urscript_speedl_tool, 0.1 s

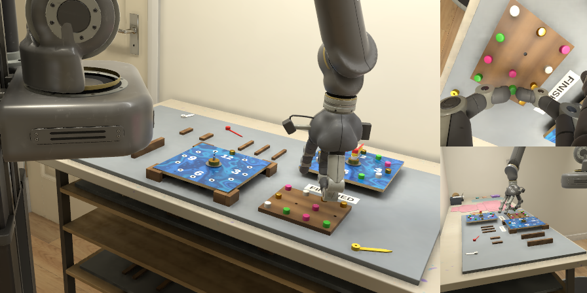R 237 427 867, 0 100 0, 4 0 100, 6, tips 0 -17 158, 30 111 167, 0 13 161, -30 112 167. Base. Camera 487, 2 36 93, 100 -6 0

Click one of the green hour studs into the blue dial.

speedl(in_tool([0.171, 0.202, -0.025, 0.00, 0.00, 0.00]), a=5)
rq_move(255)
set_thumb([0.000, 0.000, 0.000])
set_index([0.000, 0.000, 0.000])
set_middle([0.000, 0.000, 0.000])
set_ring([0.000, 0.000, 0.000])
set_base([0.000, 0.000, 0.00])
